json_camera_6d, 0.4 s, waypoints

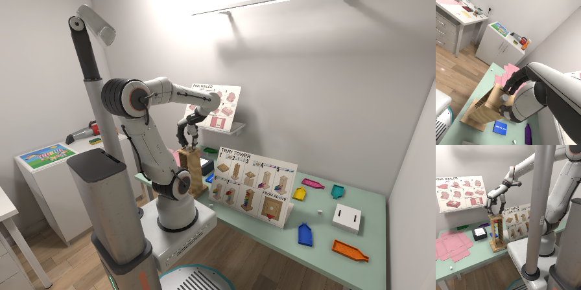R -153 -3 1092, 1 88 47, -77 -29 56, 42, tips 21 35 176, 34 98 178, 9 99 178, -14 57 90, -30 56 83. Base. Camera 1561, -5 -91 -42
{"arm": {"position": [-0.153, -0.003, 1.092], "rotation": [-0.635, 0.370, -0.678, -0.773, -0.292, 0.564], "gripper": 0.042, "thumb": [0.021, 0.035, 0.176], "index": [0.034, 0.098, 0.178], "middle": [0.009, 0.099, 0.178], "ring": [-0.014, 0.057, 0.090], "little": [-0.030, 0.056, 0.083]}, "base": [0.000, 0.000, 0.000]}

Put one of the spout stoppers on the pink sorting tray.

{"arm": {"position": [-0.155, -0.037, 1.076], "rotation": [-0.635, 0.371, -0.677, -0.772, -0.292, 0.564], "gripper": 0.042, "thumb": [0.021, 0.035, 0.176], "index": [0.034, 0.098, 0.178], "middle": [0.008, 0.099, 0.177], "ring": [-0.014, 0.056, 0.093], "little": [-0.030, 0.056, 0.084]}, "base": [0.000, 0.000, 0.000]}
